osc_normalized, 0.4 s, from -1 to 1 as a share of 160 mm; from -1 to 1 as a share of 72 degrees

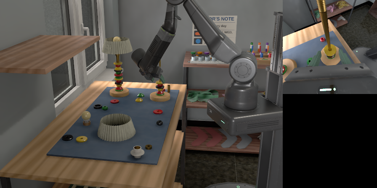R 337 -390 121, -52 -48 -71, -68 74 0, 59. Base. Camera 838 1338 699, -22 -91 -34, -97 24 -2

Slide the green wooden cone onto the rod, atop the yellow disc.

[0.314, -0.111, -0.152, 0.000, 0.001, -0.103, -0.07, 0.000, 0.000, 0.000]
